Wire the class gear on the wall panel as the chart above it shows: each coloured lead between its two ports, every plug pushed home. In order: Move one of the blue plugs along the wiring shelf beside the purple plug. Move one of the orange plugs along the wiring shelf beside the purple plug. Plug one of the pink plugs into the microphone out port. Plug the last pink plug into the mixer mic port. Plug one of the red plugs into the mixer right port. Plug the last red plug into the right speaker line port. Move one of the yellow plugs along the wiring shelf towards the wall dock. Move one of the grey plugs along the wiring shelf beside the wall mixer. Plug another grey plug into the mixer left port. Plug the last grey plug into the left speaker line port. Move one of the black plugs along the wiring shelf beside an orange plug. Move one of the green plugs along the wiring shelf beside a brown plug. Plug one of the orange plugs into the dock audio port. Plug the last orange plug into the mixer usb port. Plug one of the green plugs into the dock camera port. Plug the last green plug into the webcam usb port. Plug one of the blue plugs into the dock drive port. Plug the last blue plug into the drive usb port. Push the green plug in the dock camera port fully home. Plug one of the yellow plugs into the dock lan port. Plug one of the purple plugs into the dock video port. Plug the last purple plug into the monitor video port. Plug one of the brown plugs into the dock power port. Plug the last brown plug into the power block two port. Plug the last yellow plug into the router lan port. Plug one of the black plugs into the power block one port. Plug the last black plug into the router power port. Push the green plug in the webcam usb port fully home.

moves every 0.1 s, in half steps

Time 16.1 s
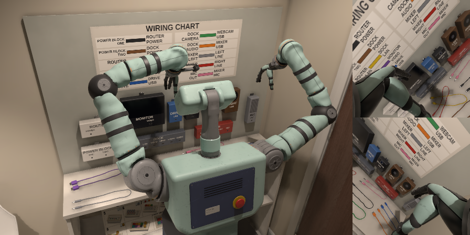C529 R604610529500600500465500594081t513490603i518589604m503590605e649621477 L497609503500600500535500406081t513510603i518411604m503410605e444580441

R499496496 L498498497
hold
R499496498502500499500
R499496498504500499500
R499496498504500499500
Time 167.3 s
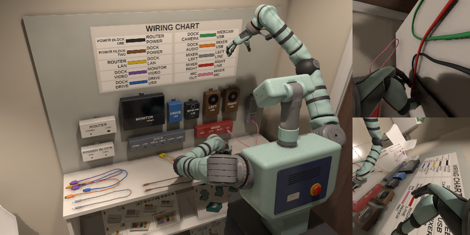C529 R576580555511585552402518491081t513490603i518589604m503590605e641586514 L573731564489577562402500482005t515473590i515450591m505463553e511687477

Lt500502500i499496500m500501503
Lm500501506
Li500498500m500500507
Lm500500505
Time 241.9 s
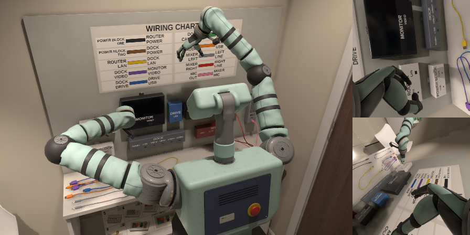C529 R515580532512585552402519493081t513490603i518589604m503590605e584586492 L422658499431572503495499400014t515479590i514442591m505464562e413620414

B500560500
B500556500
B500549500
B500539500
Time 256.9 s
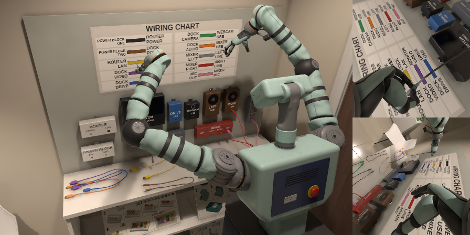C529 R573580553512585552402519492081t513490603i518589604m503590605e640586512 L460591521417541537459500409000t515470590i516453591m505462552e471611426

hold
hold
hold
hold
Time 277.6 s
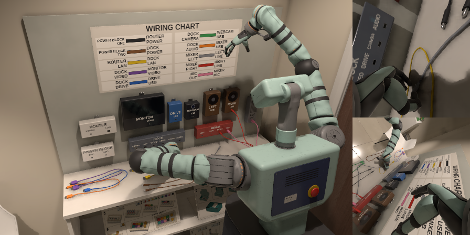C529 R574580553512585552402519492081t513490603i518589604m503590605e640586512 L482730529464593498506500400008t514475590i515446592m506464563e469657446

L503508498
hold
L503500498
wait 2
Lt500496500i500505500
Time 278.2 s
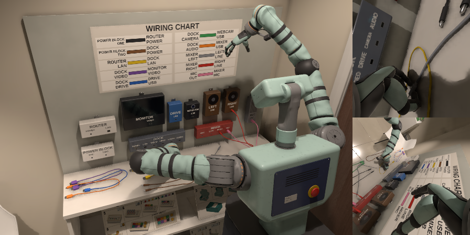C529 R574580553512585552402519492081t513490603i518589604m503590605e640586512 L482732529464593498507501400008t514475590i515446591m506464563e470658446

hold
hold
Li500504500
Lt500498500i500504501
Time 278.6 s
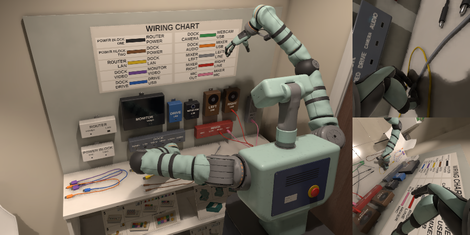C529 R574580553512585552402519492081t513490603i518589604m503590605e640586512 L483732529464593498506501400002t514472590i515451591m506464563e470658446

Li500504501
Lt501501500i500499500
Lt501499499i500501499m500500498
Lt501498498i501502498m500500497
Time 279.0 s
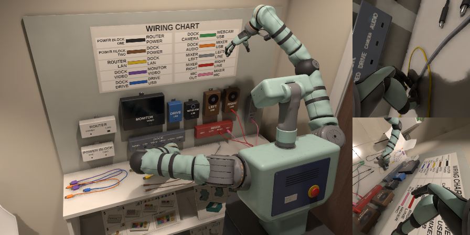C529 R574580553512585552402518492081t513490603i518589604m503590605e640586512 L483732529464593498506501400001t514472590i515452591m506464562e470658446

Lt501497499i501504499
L502498499m500500497
Lm500500497
Lt500497499
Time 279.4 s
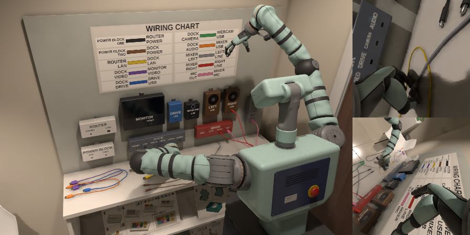C529 R574580553512585552402519492081t513490603i518589604m503590605e640586512 L483732529464593498507501400000t515471590i516453591m506464559e470658446

Lt500496499m500500497
hold
hold
L503488498t501492496i501507496m500499499
L503476498t502486492i502513492
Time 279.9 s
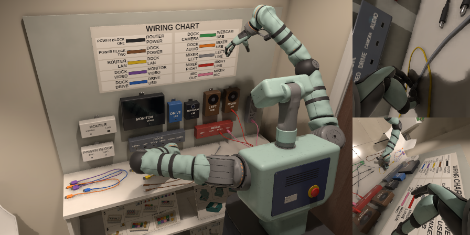C529 R574580553512585552402519492081t513490603i518589604m503590605e640586512 L483731529464593498507501400000t515471590i516453591m506464556e469657446

L502458499t502484491i503515490m500499499
L502444499t502489494i502511493m500499498
L502426496t501492496i501508496
L504408495m500500498e493446490
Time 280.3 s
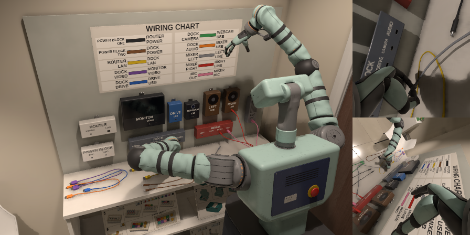C529 R574580553512585552402519492081t513490603i518589604m503590605e640586512 L483719529464593498506501400000t515471590i516453591m506462554e468651444

L504396495t501491495i502509495e495438489
L504398495t501489495i502510494
L504436495t502487493i502511492
L503476498t502486493i501513491
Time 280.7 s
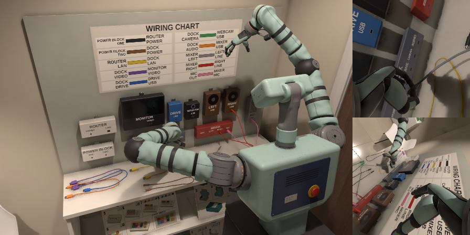C529 R574580553512585552402519492081t513490603i518589604m503590605e640586512 L483701528464593499506501400000t514470590i517454592m506462553e467640441

Lt502487493i501512491
Lt502492496i502508494
L503494501t502493497i502507495
L511476502500502507500i500507495
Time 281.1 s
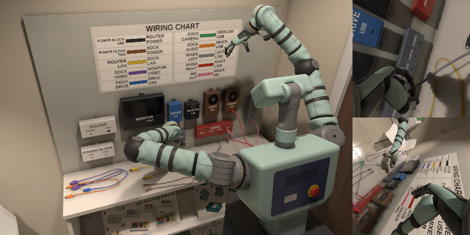C529 R574580553512585552402519492081t513490603i518589604m503590605e640586512 L483700528464593498506500400000t514470590i521455591m506462553e467640441

L522454504500506514500
L533436509501510519500
L539422514500512522500
L542416515500512524500
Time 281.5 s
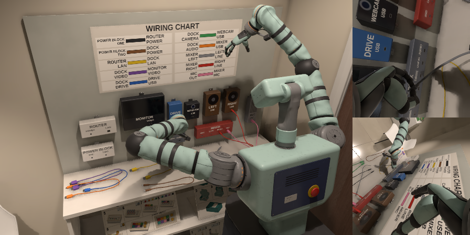C529 R574580553512585552402519492081t513490603i518589604m503590605e640586512 L489688530452588502499501400000t514470590i518454591m506462553e469635445

L542414512501512526500
L542412512502512528500
L542412515501512526500e526458538
L543414517500512524500e529456538
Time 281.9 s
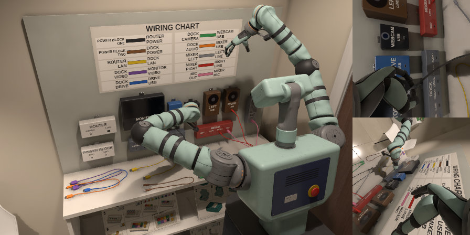C529 R574580553512585552402519492081t513490603i518589604m503590605e640585512 L496671533438578507491502400000t514470590i518454591m506462553e473627452

L545414515501512523500e525462536
L545416515503512522500
L545416520504512519500
L546418522502512518500
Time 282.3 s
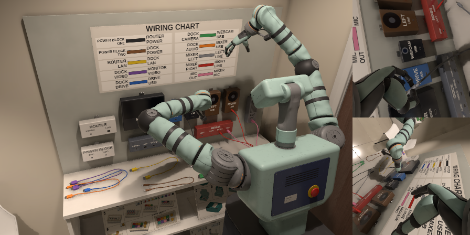C529 R574580553512585552402518492081t513490603i518589604m503590605e639586512 L505652538426566515481501402000t514470590i518454591m506462553e479619459

L548420520504512517500t503492496i499509494
L548418520506512515500t503493497
L549420522505512514500t503491496i499510494
L547422523505512514500t503489495i499511493
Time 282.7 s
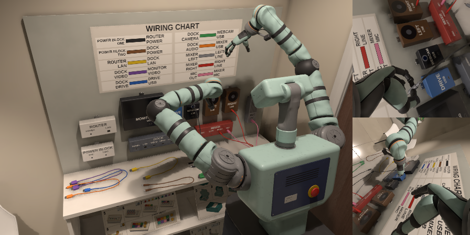C529 R574580553512585552402519492081t513490603i518589604m503590605e640586512 L517632544420555524471500404000t516470590i519454591m506462553e487612465

L546420522506512515500t503487493i500513491
L542416519505512514500t503485492i502514490
L537414518505510514500t502484490
L530412516506510513500t502483490i504515489
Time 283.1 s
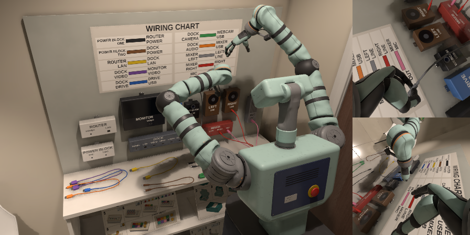C529 R574580553512585552402518492081t513490603i518589604m503590605e640586512 L525614549417545532464500407000t517470590i516454591m506462553e496605470

L525414512505508511500t501483490
L518424509504506509500
L508438504504506509500
L469458487
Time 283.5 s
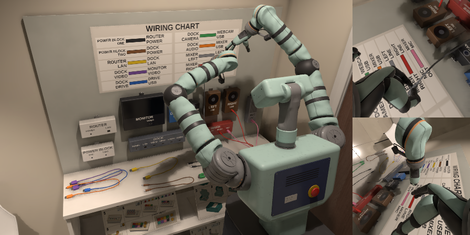C529 R574580553512585552402518492081t513490603i518589604m503590605e640586512 L529598552416538538459499409000t517469590i516454591m506462553e502600471

L424480467
L402490456t500487493i503513491
L397490452
L401488454t500485492i503514490e440516434
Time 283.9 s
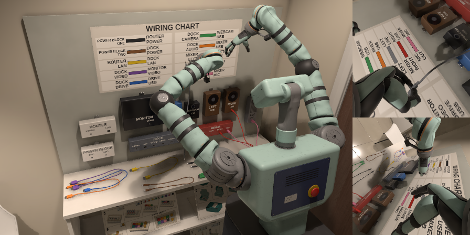C529 R574580553512585552402518492081t513490603i518589604m503590605e640586512 L513595546416537539458500409000t517470590i516454591m506462553e488603460

L405488456t501483490i504515488
L406488455t500485491i503514489
L405490456t500489494i503511492
L403490458t499494497i502507495m500499499
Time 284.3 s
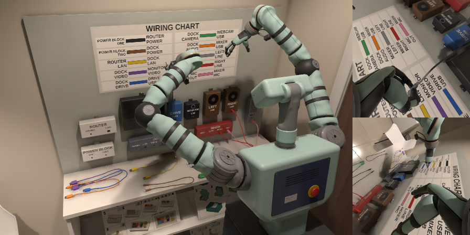C529 R574580553512585552402518492081t513490603i518589604m503590605e640586512 L488593535416537539458500409000t517469590i516454591m506462553e477607445

L403490458
L405488456
L407488457500498500500i500508495m500500501
L425490464
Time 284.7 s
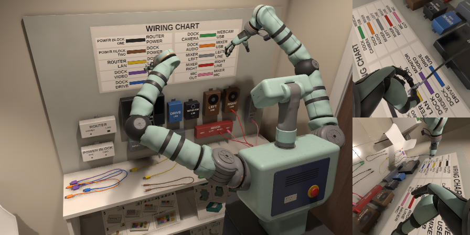C529 R574580553512585552402519492081t513490603i518589604m503590605e640586512 L466591526416538539458500409000t516470590i519454591m506461552e471612431

L447492473
L473494485
hold
hold
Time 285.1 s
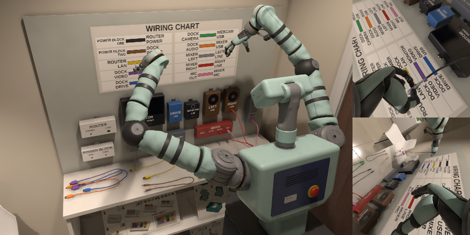C529 R574580553512585552402519492081t513490603i518589604m503590605e640586512 L458591522416538538458500409000t515470590i519454591m506462553e470613427

hold
hold
hold
hold
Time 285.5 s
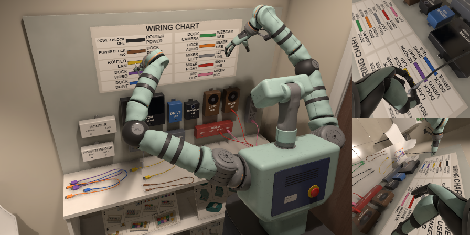C529 R574580553512585552402519492081t513490603i518589604m503590605e640586512 L458591523416537538459500409000t515470590i519454591m506462553e470613427

hold
hold
hold
hold
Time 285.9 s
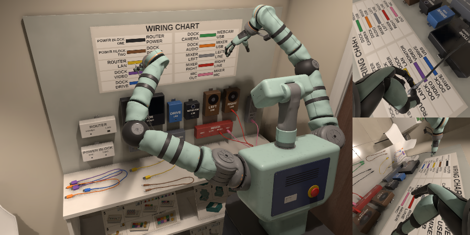C529 R574580553512585552402519492081t513490603i518589604m503590605e640586512 L458591523416537538459500409000t515470590i519454591m506462553e470613427

hold
hold
hold
hold
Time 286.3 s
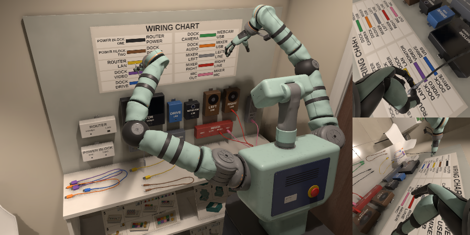C529 R574580553512585552402519492081t513490603i518589604m503590605e640586512 L458591523416537538459500409000t515470590i519454591m506462553e470613427

hold
Lt502493497i499508494
hold
hold
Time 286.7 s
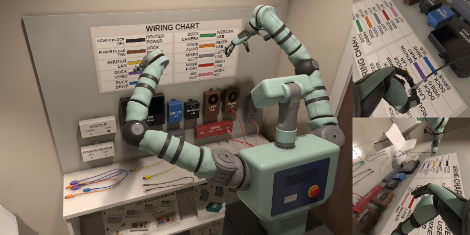C529 R574580553512585552402519492081t513490603i518589604m503590605e640586512 L458591523416537538459500409000t516470590i519454591m506462553e470613427

hold
hold
hold
hold
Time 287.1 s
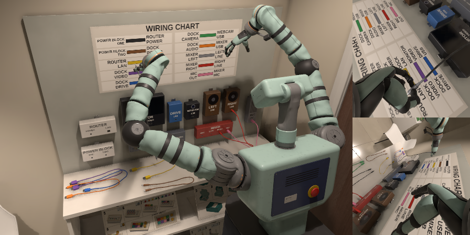C529 R574580553512585552402519492081t513490603i518589604m503590605e640586512 L458591523416537538459500409000t516470590i519454591m506462553e470613427

hold
hold
hold
hold
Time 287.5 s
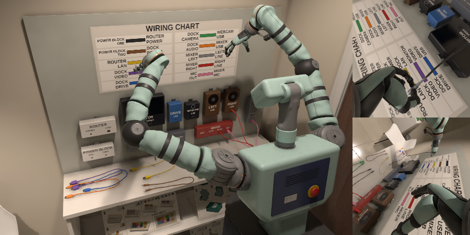C529 R574580553512585552402519492081t513490603i518589604m503590605e640586512 L458591523416537538459500409000t516470590i519454591m506462553e470613427

hold
hold
hold
hold
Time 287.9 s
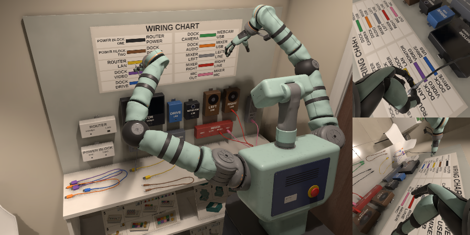C529 R574580553512585552402519492081t513490603i518589604m503590605e640586512 L458591523416537538459500409000t516470590i519454591m506462553e470613427

hold
hold
hold
hold
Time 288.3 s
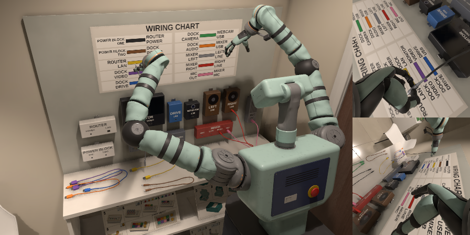C529 R574580553512585552402519492081t513490603i518589604m503590605e640586512 L458591523416537538459500409000t516470590i519454591m506462553e470613427

hold
L504512499
L508530502
L518546505500502500500
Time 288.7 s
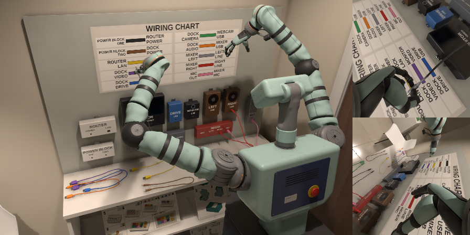C529 R574580553512585552402519492081t513490603i518589604m503590605e640586512 L458593523415537538459500409000t516470590i519454591m506462553e470614426

L530556508t502491496i499510493
L555554516499504496500t503489495i500512491
L576546523498506494500t503487494i501513490e501500523
L585542524497506495500t502486492i502514489e504496531
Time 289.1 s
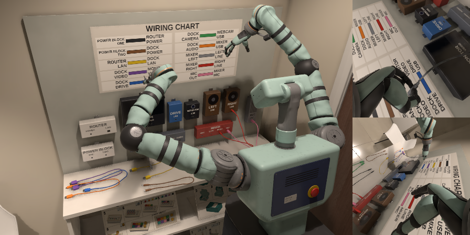C529 R574580553512585552402519492081t513490603i518589604m503590605e640586512 L469607527417539540456500410000t518470590i516454591m506462553e469616427

L585542524497508495500t502484491
L584544523495510493500i504515489
L580546520495512493500t501484491
L578550519494512492500
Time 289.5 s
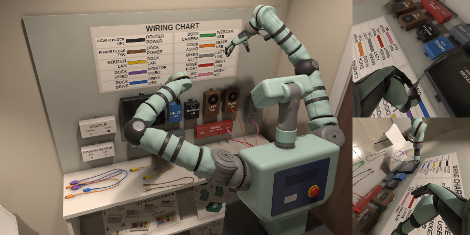C529 R574580553512585552402519492081t513490603i518589604m503590605e639586512 L487617532422544545450500413000t518469590i516454591m506462553e470617435

L579550516494514492500
L577550517496516491500
L578552519496516491500
L577554517494516492500t500486492i503514489
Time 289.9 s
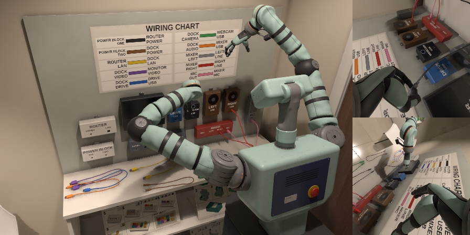C529 R574580553512585552402519492081t513490603i518589604m503590605e639586512 L505630537430550551441500419000t518469590i516454591m506462553e472619444

L575554517492516491500t500489494i503512491
L575556517492516491500t500489495i503511492
L573556515492518491500t499492497i502509494m500500499
L571558515490520490500t499494498i502507495
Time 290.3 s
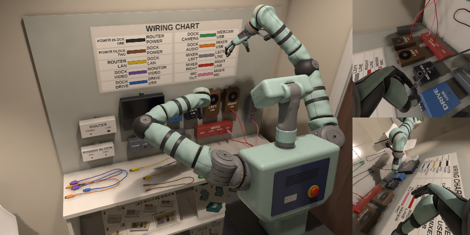C529 R574580553512585552402519492081t513490603i518589604m503590605e639586512 L521643541440558555432499427000t518469590i516454591m506462553e475624454

L569560516490520490500t499492496i502509494
L567560517489520491500t499490495i502511492
L567560517489520491500t500488493i501513490m500500501
L566564518487520487500t501486492i503514489e524534542
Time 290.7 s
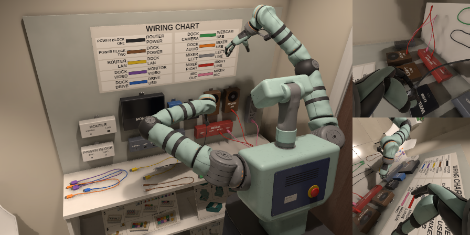C529 R574580553512585552402519492081t513490603i518589604m503590605e639586512 L536658545453567558421499438000t517470590i517454591m506462552e479631464

L562566520484518484500t501485491i503516488
L553568524480514485500t501484491i503516487
L545570530476512483500
L540570533472510480500
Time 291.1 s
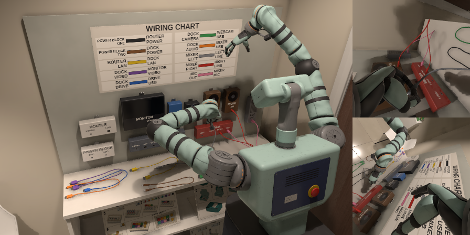C529 R574580553512585552402519492081t513490603i518589604m503590605e640586512 L549674550468580551415500447000t517469590i516454591m506462553e485639472

L533570533471508479500
L528568534471506479500
L528566534471506479500
L527564532472504480500
